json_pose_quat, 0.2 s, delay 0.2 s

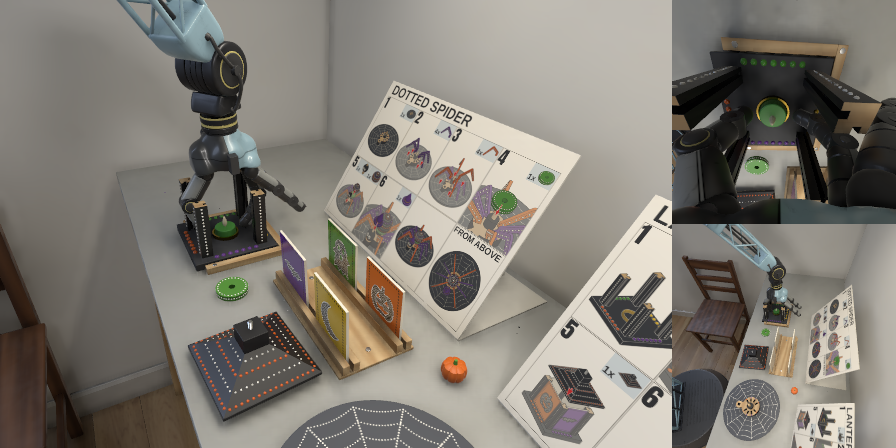R 783 258 43, 3 -2 -100, 92 -40 3, 54, tips 0 -55 176, 30 123 159, 0 22 178, -30 125 157. Base. Camera 316 -330 479, 69 51 -52, 61 -79 3
{"arm": {"position": [0.783, 0.258, 0.043], "rotation": [0.015, 0.836, 0.548, 0.006], "gripper": 0.054, "thumb": [0.000, -0.055, 0.176], "index": [0.030, 0.123, 0.159], "middle": [0.000, 0.022, 0.178], "ring": [-0.030, 0.125, 0.157]}, "base": [0.000, 0.000, 0.000]}

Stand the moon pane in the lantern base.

{"arm": {"position": [0.783, 0.258, 0.083], "gripper": 0.045, "thumb": [0.000, -0.044, 0.176], "index": [0.030, 0.125, 0.157], "ring": [-0.030, 0.124, 0.157]}}
